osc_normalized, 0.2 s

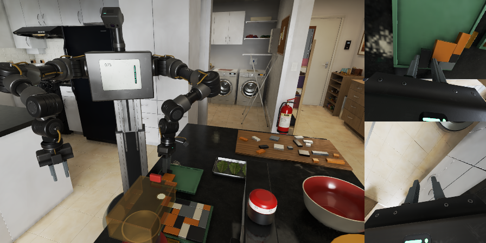R 589 -225 1012, 0 0 -100, -45 90 0, 30. L 519 197 941, 18 -10 -98, 86 -47 20, 30. Base. Camera 1329 118 1496, -92 18 -36, 19 98 0

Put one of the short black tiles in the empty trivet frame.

[0.000, 0.000, 0.000, 0.000, 0.000, 0.000, 0.46, 0.020, -0.014, 0.004, 0.000, 0.000, 0.000, 0.46, 0.000, 0.000, 0.000]
